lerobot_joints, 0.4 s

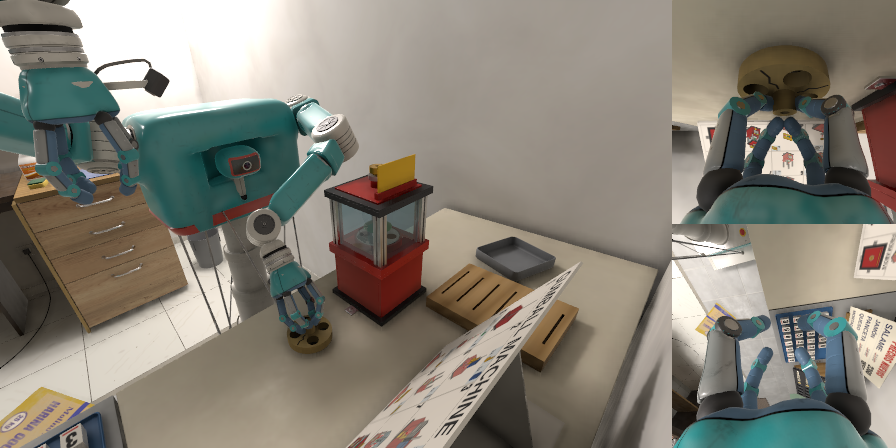R joints 112 76 -82 94 -62 104 -80, 433 -326 382, -1 0 -100, 54 -84 0, 43, tips 0 -28 123, 28 0 123, 0 28 123, -28 0 123. L joints 92 -1 -100 70 -126 66 -123, 504 -110 42, 62 -4 -78, -50 75 -43, 17, tips 0 22 122, 21 0 122, 0 -9 117, -9 0 117. Torso joints 490. Base. Camera 885 -364 484, -66 60 -45, 69 72 -7
{"right_j1.pos": 111.9, "right_j2.pos": 76.3, "right_j3.pos": -82.4, "right_j4.pos": 93.5, "right_j5.pos": -62.5, "right_j6.pos": 104.0, "right_j7.pos": -79.8, "right_grip.pos": 34, "right_thumb_x.pos": 0.0, "right_thumb_y.pos": -28.4, "right_thumb_z.pos": 122.9, "right_index_x.pos": 28.4, "right_index_y.pos": 0.0, "right_index_z.pos": 123.1, "right_middle_x.pos": 0.0, "right_middle_y.pos": 28.2, "right_middle_z.pos": 123.4, "right_ring_x.pos": -28.2, "right_ring_y.pos": 0.0, "right_ring_z.pos": 123.3, "left_j1.pos": 92.5, "left_j2.pos": -0.8, "left_j3.pos": -99.8, "left_j4.pos": 69.9, "left_j5.pos": -126.5, "left_j6.pos": 66.0, "left_j7.pos": -123.0, "left_grip.pos": 14, "left_thumb_x.pos": 0.0, "left_thumb_y.pos": 21.9, "left_thumb_z.pos": 122.4, "left_index_x.pos": 20.7, "left_index_y.pos": 0.0, "left_index_z.pos": 122.5, "left_middle_x.pos": 0.0, "left_middle_y.pos": -8.7, "left_middle_z.pos": 116.8, "left_ring_x.pos": -8.9, "left_ring_y.pos": 0.0, "left_ring_z.pos": 116.9, "t1.pos": 489.9, "forward.pos": 0.0, "left.pos": 0.0, "turn_left.pos": 0.0}

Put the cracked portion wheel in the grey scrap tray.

{"right_j1.pos": 111.9, "right_j2.pos": 76.4, "right_j3.pos": -82.4, "right_j4.pos": 93.6, "right_j5.pos": -62.4, "right_j6.pos": 104.0, "right_j7.pos": -79.7, "right_grip.pos": 34, "right_thumb_x.pos": 0.0, "right_thumb_y.pos": -28.7, "right_thumb_z.pos": 123.0, "right_index_x.pos": 29.0, "right_index_y.pos": 0.0, "right_index_z.pos": 123.0, "right_middle_x.pos": 0.0, "right_middle_y.pos": 28.6, "right_middle_z.pos": 122.7, "right_ring_x.pos": -28.9, "right_ring_y.pos": 0.0, "right_ring_z.pos": 123.1, "left_j1.pos": 97.3, "left_j2.pos": 2.6, "left_j3.pos": -96.6, "left_j4.pos": 74.7, "left_j5.pos": -122.7, "left_j6.pos": 68.9, "left_j7.pos": -124.2, "left_grip.pos": 1, "left_thumb_x.pos": 0.0, "left_thumb_y.pos": 11.0, "left_thumb_z.pos": 118.4, "left_index_x.pos": 5.8, "left_index_y.pos": 0.0, "left_index_z.pos": 115.7, "left_middle_x.pos": 0.0, "left_middle_y.pos": -7.4, "left_middle_z.pos": 116.2, "left_ring_x.pos": -7.6, "left_ring_y.pos": 0.0, "left_ring_z.pos": 116.3, "t1.pos": 489.9, "forward.pos": 0.1, "left.pos": 0.0, "turn_left.pos": 0.0}
